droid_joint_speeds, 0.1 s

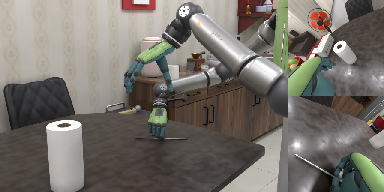R joints 40 26 -54 70 81 -64 -68, 535 -99 -1, 1 0 -100, 0 100 0, 0, tips 18 36 106, 20 53 108, 6 44 67, -10 41 60, -21 40 54. L joints 40 55 -22 117 48 -95 41, 527 335 319, 0 0 -100, -99 -14 0, 96, tips 15 12 123, 21 -106 124, 4 -106 125, -13 -107 122, -28 -104 102. Camera 403 1283 522, 14 -96 -23, -99 -15 0

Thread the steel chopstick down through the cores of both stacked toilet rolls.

[0.14, -0.24, -0.09, -0.26, 0.10, -0.30, -0.52, 1.00, 0.000, 0.000, 0.000, 0.000, 0.000, 0.000, 0.000, 0.000, 0.000, 0.000, 0.000, 0.000, 0.000, 0.000, 0.000, 0.00, 0.00, 0.00, 0.01, 0.00, -0.01, 0.01, 0.00, 0.000, 0.000, 0.000, 0.000, 0.000, 0.000, 0.000, 0.000, 0.000, 0.000, 0.000, 0.000, 0.000, 0.000, 0.000]
